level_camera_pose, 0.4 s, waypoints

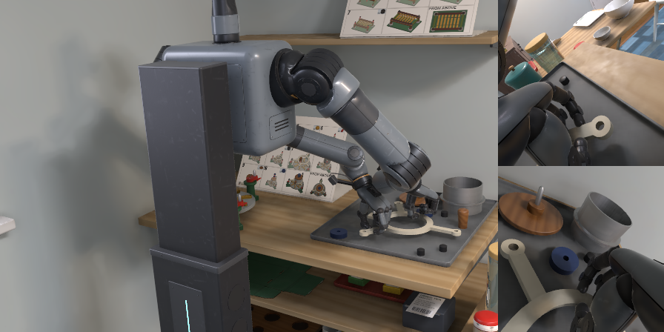R 480 704 1689, -4 100 8, 92 1 40, 3, tips 17 33 107, 25 61 109, 6 44 71, -13 40 63. L 320 704 1598, -6 100 -6, -65 0 76, 4, tips 17 -32 107, 25 -61 109, 6 -44 70, -13 -40 62. Base. Camera 1530, -2 29 96, 100 7 0
R620676672496600508592501540003t500500500i500500500m500500500r500500500 L580676650494600494435500576004t500500500i500500500m500500500r500500500 B500500500

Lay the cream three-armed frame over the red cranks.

R617670676496600508591501542000t502510495i499489494m500500496r500500496 L578670653494600494433500575000t502488495i499512493m500500495r500499495
